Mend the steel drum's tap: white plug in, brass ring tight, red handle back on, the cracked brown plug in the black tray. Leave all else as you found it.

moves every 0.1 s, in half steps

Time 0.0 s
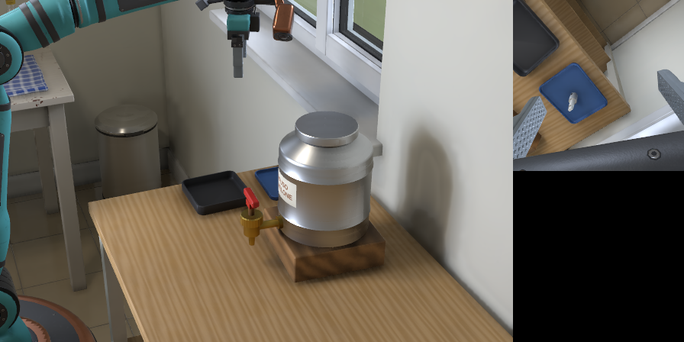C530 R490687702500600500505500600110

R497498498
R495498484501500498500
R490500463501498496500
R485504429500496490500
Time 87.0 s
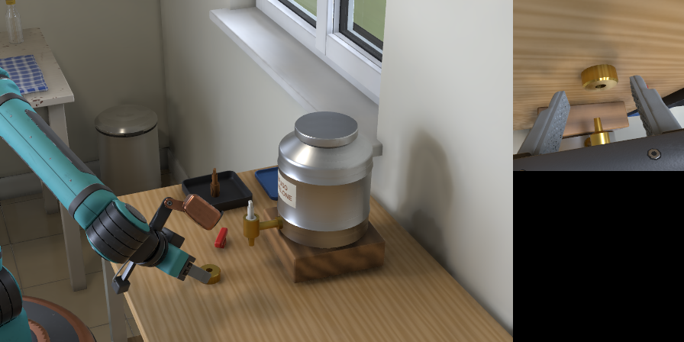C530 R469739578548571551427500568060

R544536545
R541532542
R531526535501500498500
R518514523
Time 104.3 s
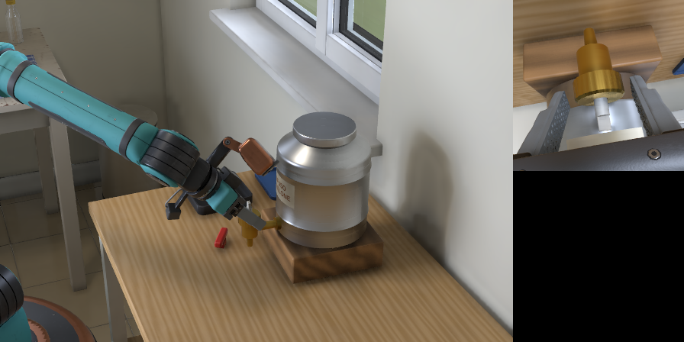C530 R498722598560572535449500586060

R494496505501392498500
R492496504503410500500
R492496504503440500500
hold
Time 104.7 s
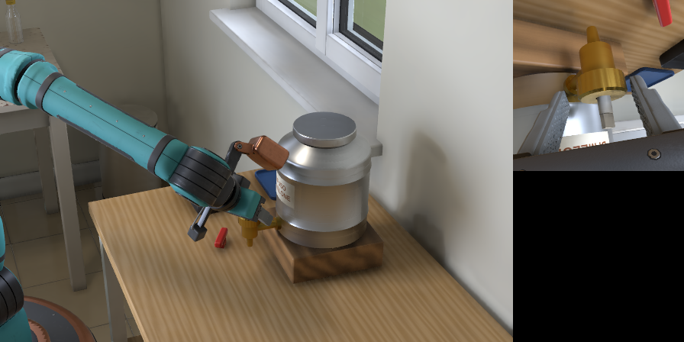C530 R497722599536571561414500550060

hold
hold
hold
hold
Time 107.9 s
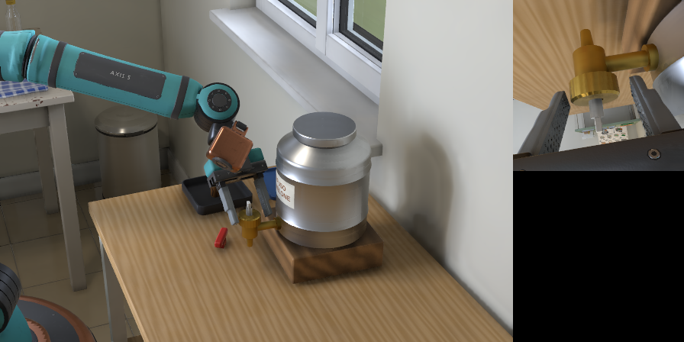C530 R497722595532571437589501546060

R502496504500416500500
R502498504501410498500
R502498504501416498500
R500496503500424497500
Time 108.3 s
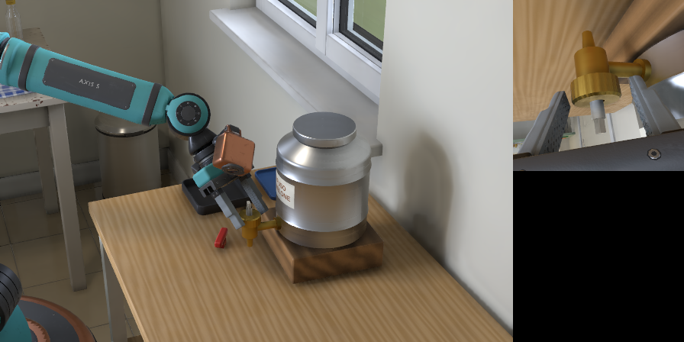C530 R497722596555572458560501580060

R500494503500432497500
R500494503500438497500
R500494503500442497500
R500494503500444497500
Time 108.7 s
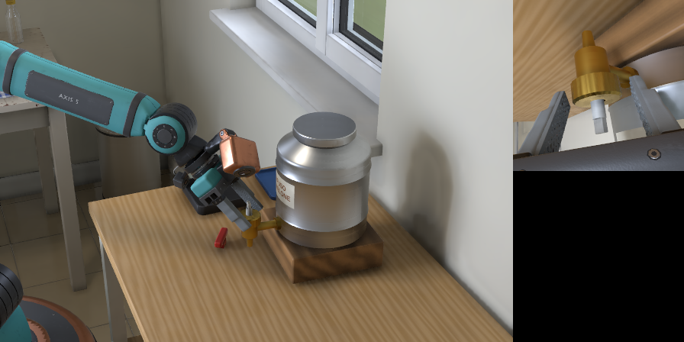C530 R497722597566572480529500596060

R499494504500442497500
R499494504501438498500
R499496504501432498500
R500494507501424498500
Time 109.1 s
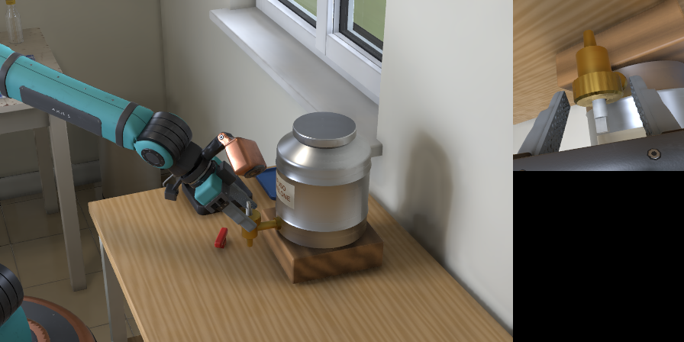C530 R497722597569572499502500600060

R500496507501410498500
R498494509502398497500
R497494508502386497500
R495494506502382497500
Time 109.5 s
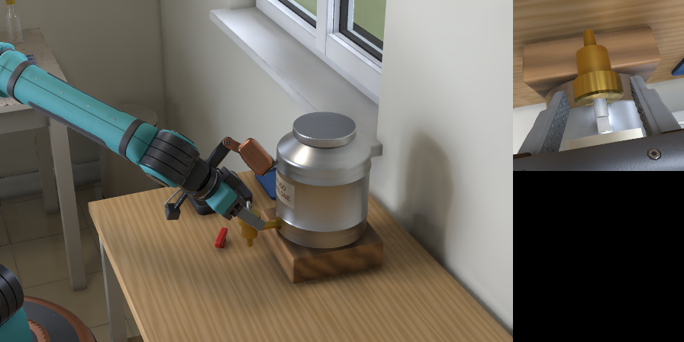C530 R497722598560572536449500586060

R494496505502392497500
R492496504503412500500
R492498504503440500500
hold
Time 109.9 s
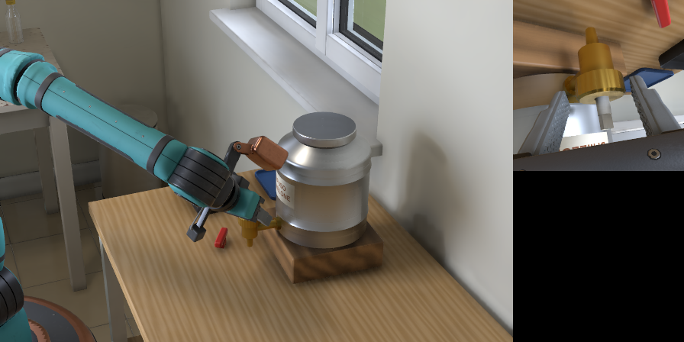C530 R497722598536571561414500550060

R496498502
hold
hold
hold
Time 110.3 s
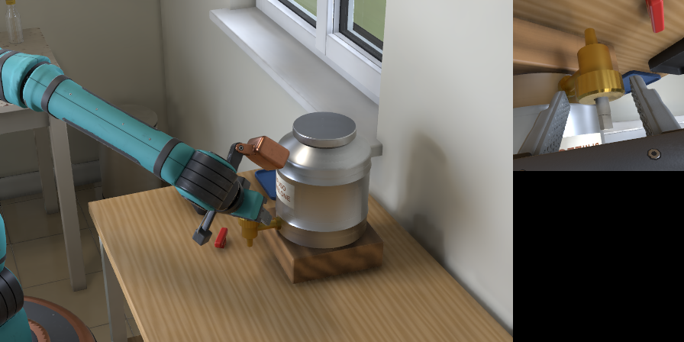C530 R497722598532571563411500545060

R498498503499502502460
R498498503499506502460
R495498504499518502460
R496496502500536500490
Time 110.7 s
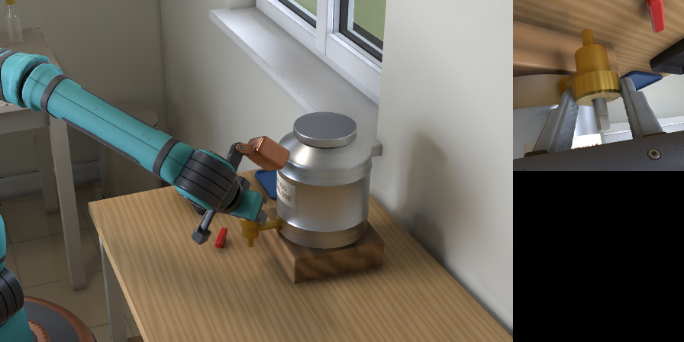C530 R496722598533571562412500547042

R496496502500564500490
R494496501500590500490
R497494500500606500500
R498492499499612502500
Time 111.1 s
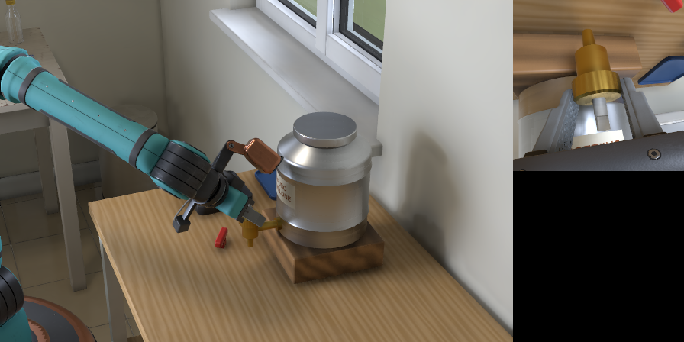C530 R497722598552571548432500574042

R498492499499604502500
R501492498500596500500
R501492498498584499500
R501492498500574497500
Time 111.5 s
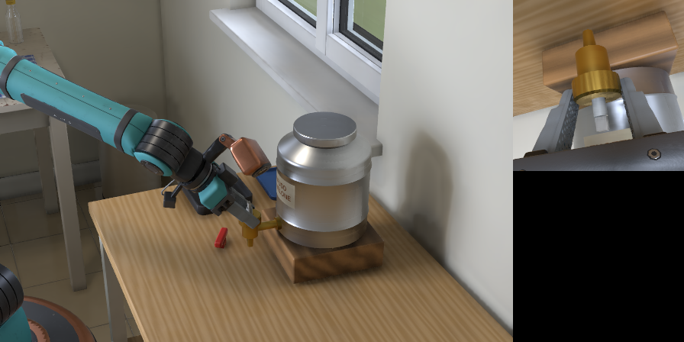C530 R497722597569572509487500599042

R500494500500568497500
R500494500500562497500
R500494500500560497500
R501494498500560497500
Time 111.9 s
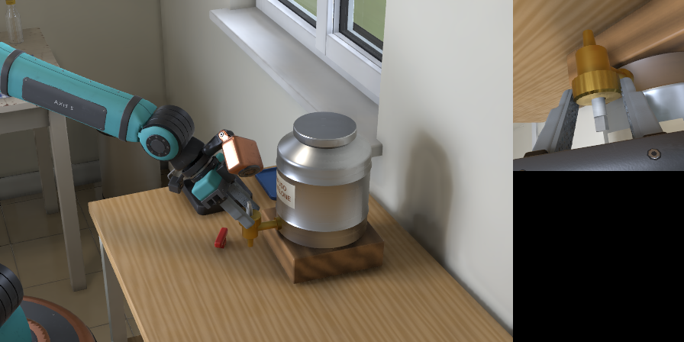C530 R497722597568572487519500598042

R501494498500562497500
R501492498498564496500
R502490497497568498500
R501492498497578498500
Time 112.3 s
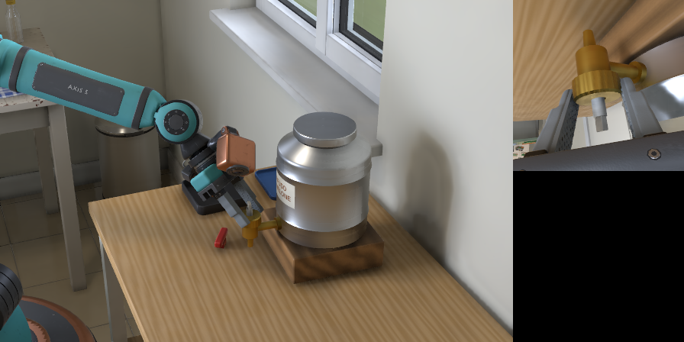C530 R497722596560572465550500586042

R498496499497590498500
R497496500497588498500
R497498500497574498518
R497498500497552498500
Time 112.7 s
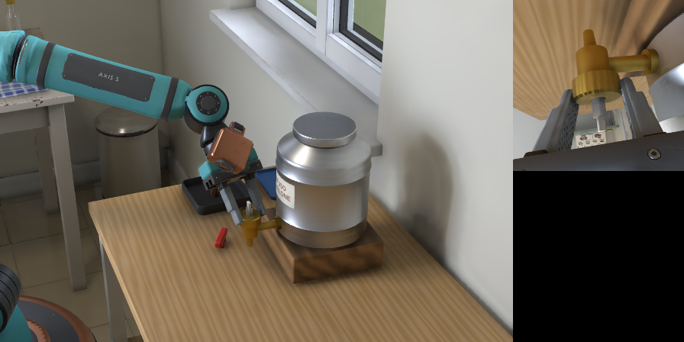C530 R496722595535572440586501551042

R499498502497530498500
R500498500498498499500
R499496502500462500500
R500496503500434500500
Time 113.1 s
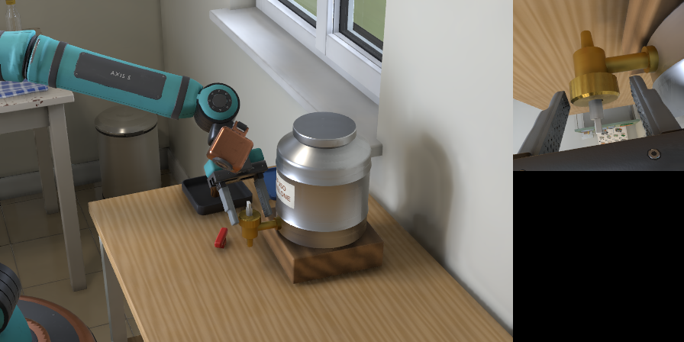C530 R497722596532571437589501546060

R500496503501416498500
R502498504501412498500
R501496506501416498500
R501494506500424497500
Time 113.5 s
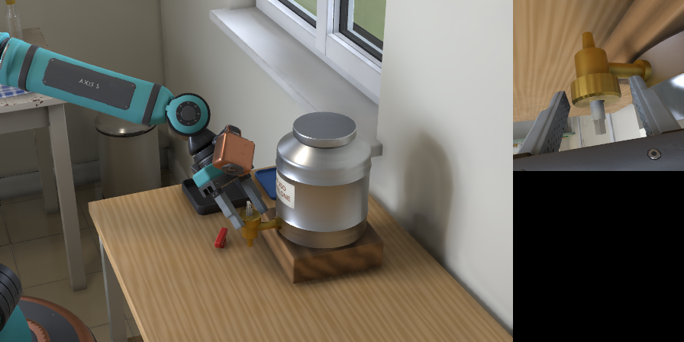C530 R497723596553572455564501576060

R500494503500432497500
R500494503500438497500
R502494501500442497500
R500494503500444497500
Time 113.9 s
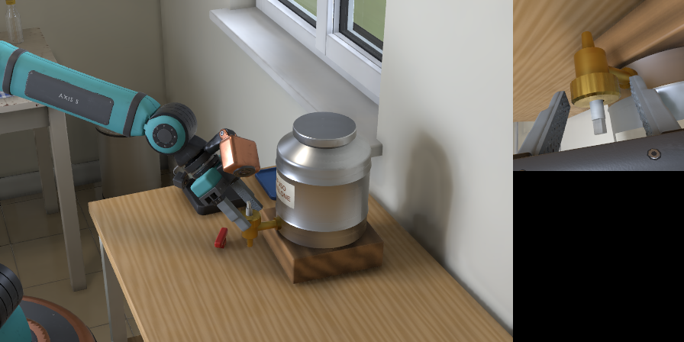C530 R497722597566572480529501596060

R499496502500442497500
R498496503501438498500
R499496504501432498500
R500494507501424498500
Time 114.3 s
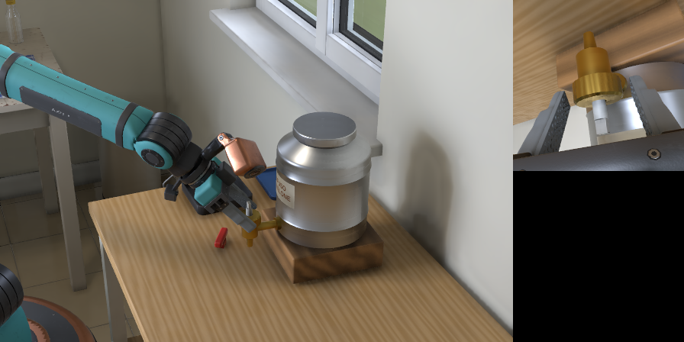C530 R497722597569572502497500600060

R500494507502410497500
R498494509502398497500
R497494508502386497500
R495496506502382497500
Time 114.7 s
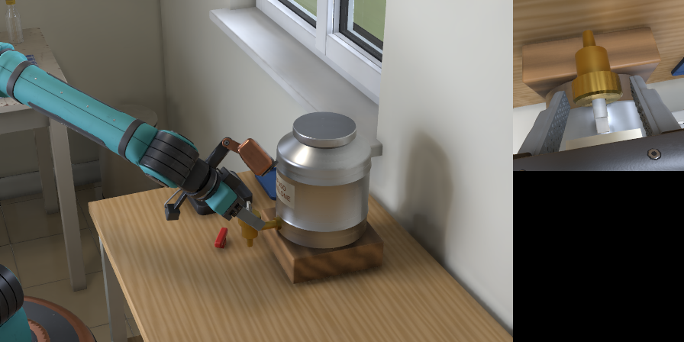C530 R497722598560572536449500586060

R494496505503392500500
R492496504503410500500
R492496504502440501500
hold
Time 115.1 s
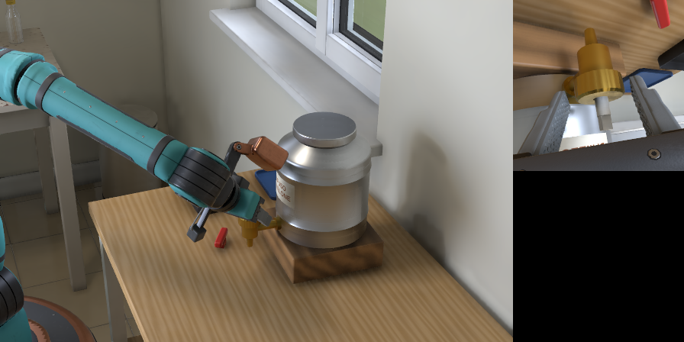C530 R497722599535571561413500550060

R496498502
hold
hold
hold
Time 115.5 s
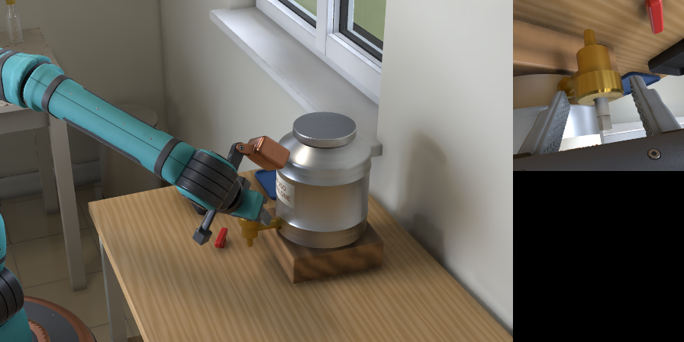C530 R496722599531571563410500545060

R498498503500502500460
R498498503501504498460
R496496502501518498460
R496496502500536500490
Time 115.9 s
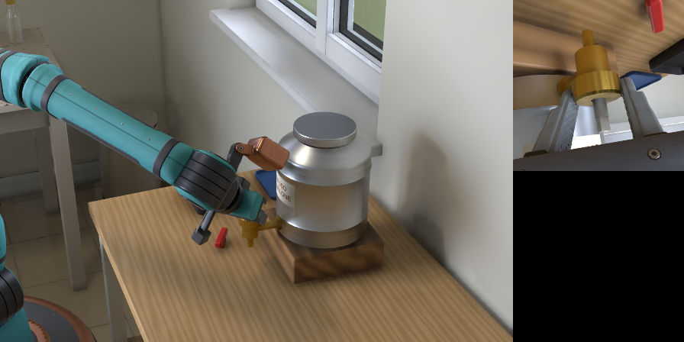C530 R496722599533571563412500547042

R497496500500566500490
R496494499500590500490
R497494498500606500500
R498492499499612502500
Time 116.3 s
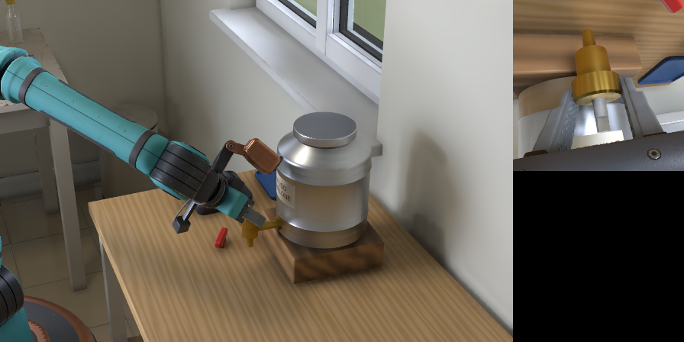C530 R497722598555571544438500578042

R498492499499606502500
R500490500500596500500
R500490500501586498500
R500492500501576498500
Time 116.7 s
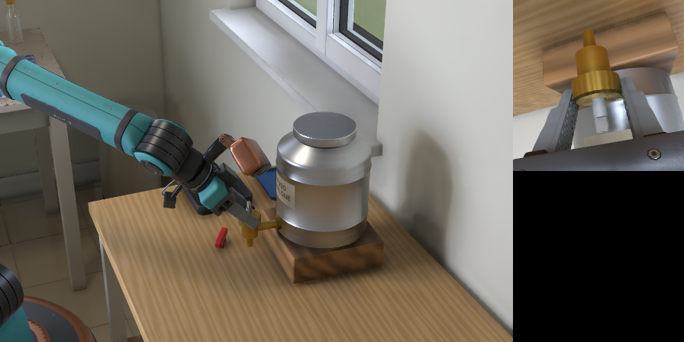C530 R497722597569572508487500599042

R500492500500568497500
R500492500500562497500
R501494498501560496500
R500494497501558496500
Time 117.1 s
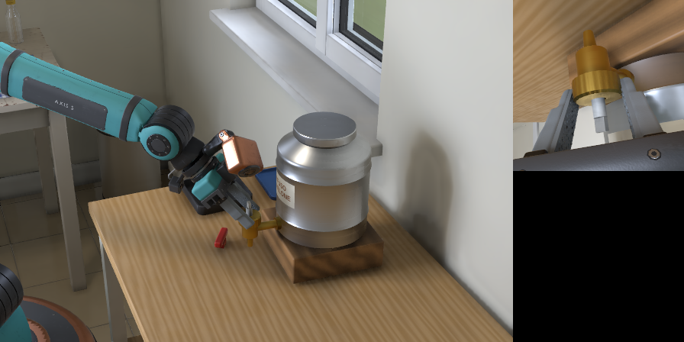C530 R497722597568572486519501598042

R500492497500558497500
R501490498500562497500
R501488498500568497500
R501490498500578497500
